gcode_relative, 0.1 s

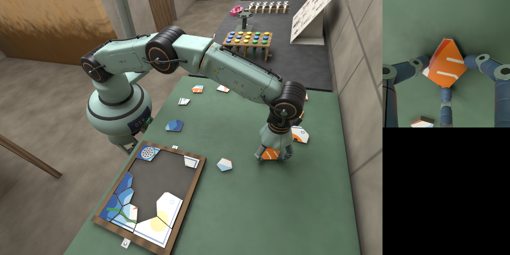R 659 86 15, 0 0 -100, 58 -81 0, 55, tips 0 -35 146, 31 19 146, -30 18 146. Base. Camera 696 -305 596, -46 46 -76, 80 58 -14

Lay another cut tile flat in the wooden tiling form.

G91 G1 X-1.3 Y-1.7 Z5.9 A-0.1 B-0.1 C-1.0 S40.5
